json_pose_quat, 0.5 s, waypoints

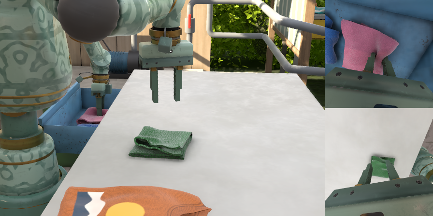R 353 -275 974, 1 0 -100, -100 0 -1, 39. L 254 495 674, -6 -16 -99, 31 94 -17, 22. Base. Camera 149 -1185 1269, 20 92 -33, 98 -21 0
{"right": {"position": [0.353, -0.275, 0.974], "rotation": [0.004, -0.707, 0.707, -0.004], "gripper": 0.039}, "left": {"position": [0.254, 0.495, 0.674], "rotation": [0.016, -0.160, -0.984, 0.082], "gripper": 0.022}, "base": [0.000, 0.000, 0.000]}

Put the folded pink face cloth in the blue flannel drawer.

{"right": {"position": [0.354, -0.274, 0.974], "rotation": [0.003, -0.707, 0.707, -0.003]}, "left": {"position": [0.258, 0.505, 0.674], "rotation": [0.010, -0.160, -0.986, 0.054], "gripper": 0.052}}
